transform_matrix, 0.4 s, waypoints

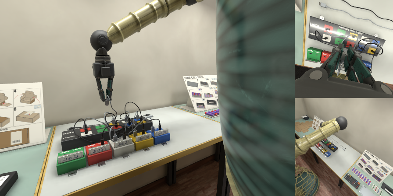R 700 -161 984, 5 -3 -100, -35 -94 1, 15. Base. Camera 153 178 1096, 65 -74 -20, -75 -66 -2
matrix: 0.935 -0.351 0.048 0.700 -0.350 -0.936 -0.028 -0.161 0.055 0.010 -0.998 0.984; gripper: 0.015
base: 0.000 0.000 0.000

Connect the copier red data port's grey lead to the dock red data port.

matrix: 0.899 -0.344 -0.271 0.654 -0.332 -0.939 0.093 -0.070 -0.286 0.006 -0.958 0.937; gripper: 0.000
